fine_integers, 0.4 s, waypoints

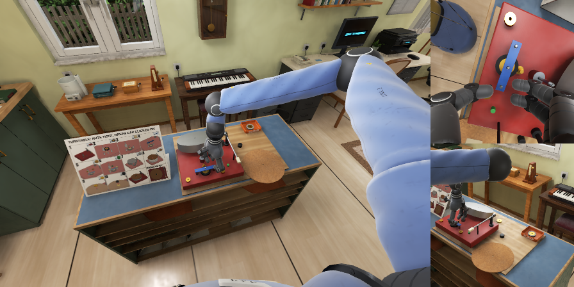R 673 -65 966, 4 5 -100, 91 42 5, 31, tips 0 -28 158, 15 26 160, -15 26 160. Base. Head -7 46. Camera 138 -15 1678, 69 -8 -72, -12 -99 0
67270,-6466,96593,16914,26419,952,3144,0,-2758,15847,1517,2644,16044,-1517,2629,16006,0,0,0,-1179,7994

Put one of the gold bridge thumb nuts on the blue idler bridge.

66228,-3634,97291,7232,30379,679,3126,0,-2749,15852,1517,2734,16034,-1517,2660,16019,-2,-9,-9,-1175,7992
